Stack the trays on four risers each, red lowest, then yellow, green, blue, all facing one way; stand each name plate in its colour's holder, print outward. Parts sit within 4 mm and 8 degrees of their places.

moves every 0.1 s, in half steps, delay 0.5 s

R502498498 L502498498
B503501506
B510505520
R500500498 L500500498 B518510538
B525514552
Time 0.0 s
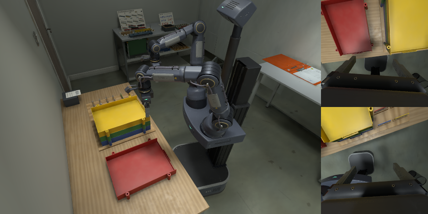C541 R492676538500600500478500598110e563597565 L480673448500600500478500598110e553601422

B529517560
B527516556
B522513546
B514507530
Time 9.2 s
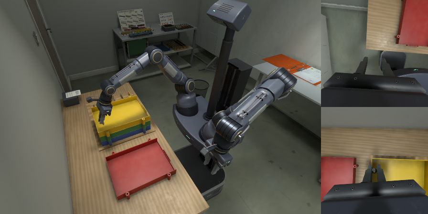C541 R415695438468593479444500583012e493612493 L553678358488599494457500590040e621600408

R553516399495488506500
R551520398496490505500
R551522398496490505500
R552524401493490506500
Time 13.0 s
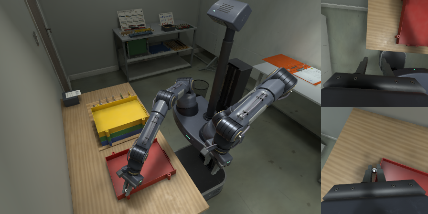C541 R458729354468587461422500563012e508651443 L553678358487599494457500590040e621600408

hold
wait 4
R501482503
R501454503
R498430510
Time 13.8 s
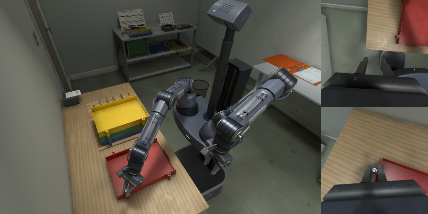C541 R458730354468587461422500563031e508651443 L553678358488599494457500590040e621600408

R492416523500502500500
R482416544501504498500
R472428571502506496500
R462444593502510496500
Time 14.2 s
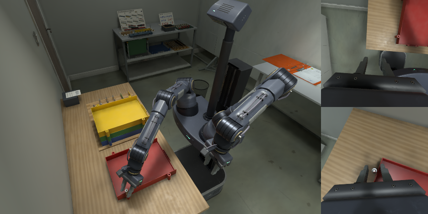C541 R458726354468587461422500563035e508649444 L553678358488599494457500590040e621600408

R458456602502510496500
R458466606503510497500
R459474604503510497500
R456476605503510497500
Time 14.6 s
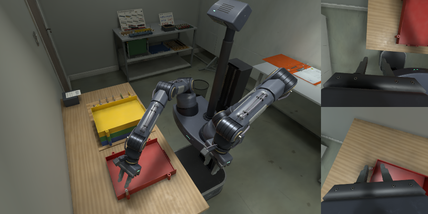C541 R454710362468587462424501565035e507635451 L553678358487599494457500590040e621600408

R455480607502510496500
R456484605502510496500
R455486607502512496500
R455488609503512497500
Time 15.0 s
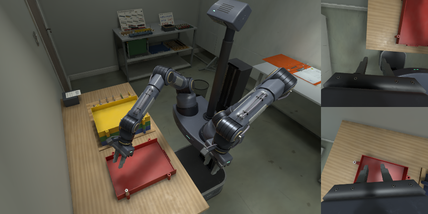C541 R445702384467588466429501570035e504621465 L553678358488599494457500590040e621600408

R457490608503510497500
R457492608503510497500
R458494606502510496500
R455494609502510496500
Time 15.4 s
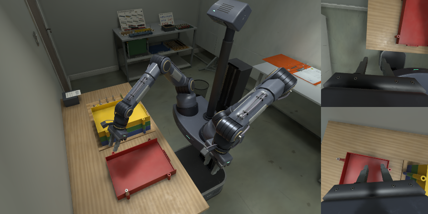C541 R435699406467589470435502576035e500614478 L553678358487599494457500590040e621600408

R456496605502510496500
R457498608502510496500
R457500608503510497500
R455500609503512499500
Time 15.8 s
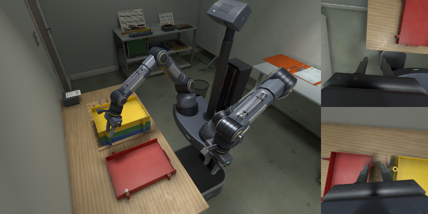C541 R425697429467591474441502581035e498610491 L553678358487599494457500590040e621600408

R455502607501512498500
R458504606502510496500
R459506604503510497500
R455508607503510497500
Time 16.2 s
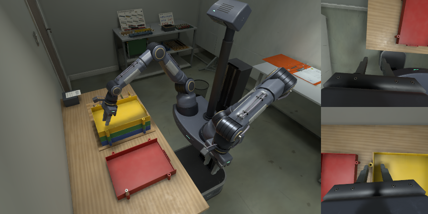C541 R416697451468592477447502585035e494609502 L553678358487599494457500590040e621600408

R455510607502510496500
R455512607502510496500
R457512604501510498500
R459516604503510499500
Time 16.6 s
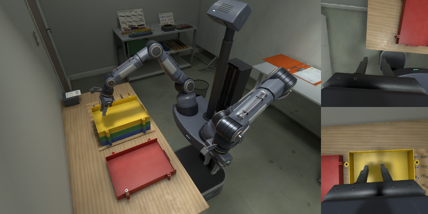C541 R406698473468593481454502589035e491610511 L553678358487599494457500590040e621600408

R459518604503510497500e469532521
R459522604503512497500e466540522
R458524602501510498500e464546525
R461530601501510498500e463554529
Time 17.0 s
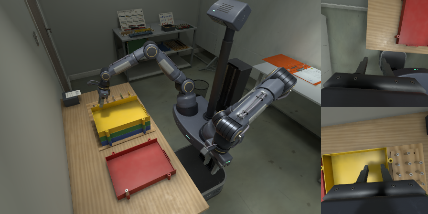C541 R396701496469594485460502592035e486615519 L553678358487599494457500590040e621600408

R461534601503510497500e459562532
R462546593503510497500e459570532
R463556591503510499500e459580532
R473562569500506500500e464576525
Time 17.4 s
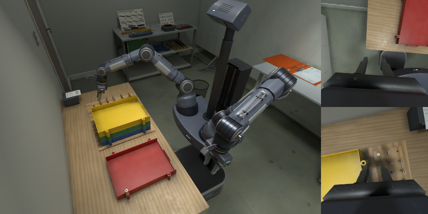C541 R387706517470595488467501595035e479623524 L553678358488599494457500590040e621600408

R485560544500504500500e475560515
R494542519e486536507
R498520505e494516504
hold
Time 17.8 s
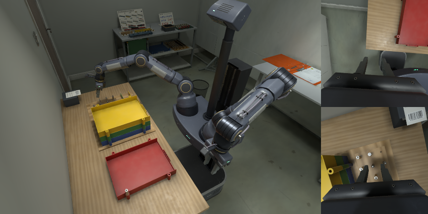C541 R379715538472596492474500597035e470638531 L553678358488599494457500590040e621600408

hold
hold
hold
R503496499
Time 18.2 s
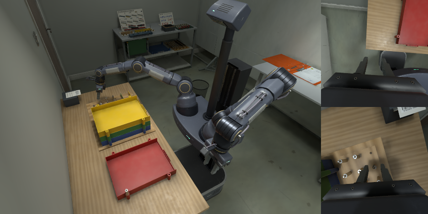C541 R376725544472596493476500597035e467647533 L553678358488599494457500590040e621600408

R503496497
hold
hold
hold
R501518498
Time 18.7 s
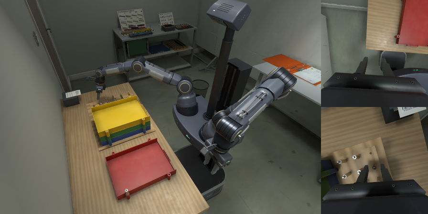C541 R376725544472596493476500597035e467647534 L553678358488599494457500590040e621600408

R501542498
R502554501
R502548501
R502528501
hold
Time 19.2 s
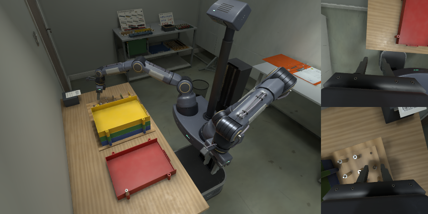C541 R376725543471596493476500597035e466647533 L553678358488599494457500590040e621600408

hold
hold
R503498499500500500464
hold
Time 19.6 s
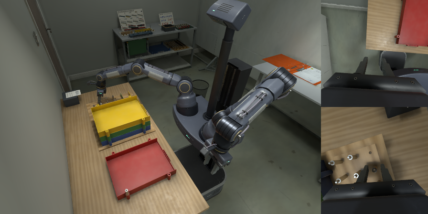C541 R376736543472596493476500597035e465652534 L553678358488599494457500590040e621600408

hold
hold
hold
hold
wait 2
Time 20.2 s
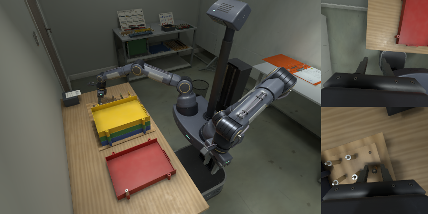C541 R376736543472596493476500597032e465652534 L553678358488599494457500590040e621600408

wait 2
R502486501
R503466499
R504438491
R511416476500498500500
R519408458501496498500
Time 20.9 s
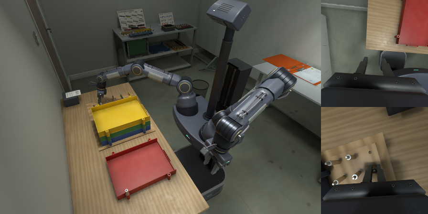C541 R376736543472596493476500597012e465652534 L553678358488599494457500590040e621600408

R527410442500494500500
R532422429500494500500
R535432419500494500500
R537440414501492498500
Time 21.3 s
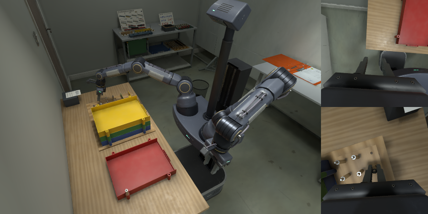C541 R377725541471596492476500597012e467645533 L553678358488599494457500590040e621600408

R538450412501492498500
R540454408500492500500
R540460404500492500500
R540464404500490500500
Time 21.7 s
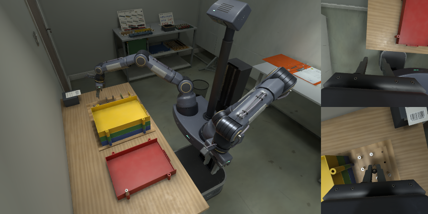C541 R383708527472596492472500596012e474629526 L553678358488599494457500590040e621600408

R540470404498490499500
R542474403498492499500
R542478403500492500500
R544482399500490500500
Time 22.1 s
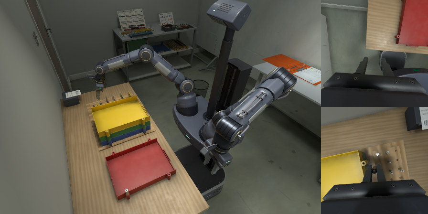C541 R391699507472596490466500594012e482619519 L553678358488599494457500590040e621600408

R542484398500490500500
R541490400500492500500
R544496399498492499500
R544502399498490499500
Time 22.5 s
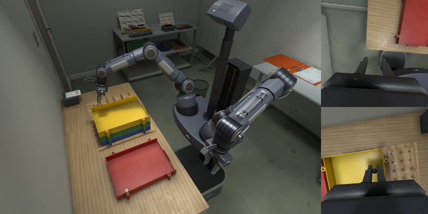C541 R399693487473596488460500592012e487613513 L553678358488599494457500590040e621600408

R540506402500490500500
R540512402500492500500
R543520401500492500500
R542528403499490502500
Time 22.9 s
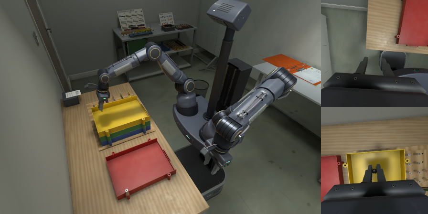C541 R408691465474596487454500589012e491611505 L553678358488599494457500590040e621600408

R539536410499490502500
R537548414498492499500
R534562421498494499500
R528576434500494500500
